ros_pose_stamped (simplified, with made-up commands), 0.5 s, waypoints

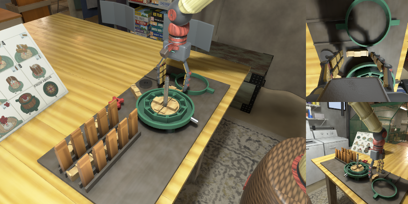R 600 -75 62, 0 0 -100, -99 -10 0, 95. Camera 196 548 558, 49 -60 -63, -76 -64 2
pose: {position: {x: 0.5997, y: -0.0753, z: 0.0622}, orientation: {x: -0.743, y: 0.669, z: -0.003, w: 0.000}}
gripper: {position: 0.0950}

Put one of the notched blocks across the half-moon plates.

pose: {position: {x: 0.5989, y: -0.0760, z: 0.0427}, orientation: {x: -0.743, y: 0.669, z: -0.001, w: 0.002}}
gripper: {position: 0.0730}
